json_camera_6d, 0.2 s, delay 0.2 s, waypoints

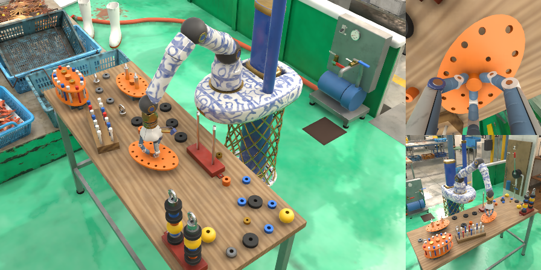R -210 69 1811, -1 74 67, -52 57 -64, 23, tips 0 -18 146, 18 11 146, -17 10 146. Base. Camera 1326, 1 -74 -67
{"arm": {"position": [-0.210, 0.069, 1.811], "rotation": [0.852, 0.354, -0.385, -0.523, 0.566, -0.638], "gripper": 0.023, "thumb": [0.000, -0.018, 0.146], "index": [0.018, 0.011, 0.146], "middle": [-0.017, 0.010, 0.146]}, "base": [0.000, 0.000, 0.000]}

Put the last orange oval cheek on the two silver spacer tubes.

{"arm": {"position": [-0.231, -0.022, 1.832], "rotation": [0.854, 0.353, -0.383, -0.521, 0.563, -0.641], "gripper": 0.008, "thumb": [0.000, 0.002, 0.135], "index": [-0.007, -0.004, 0.130], "middle": [0.007, -0.004, 0.130]}, "base": [0.001, 0.000, 0.000]}
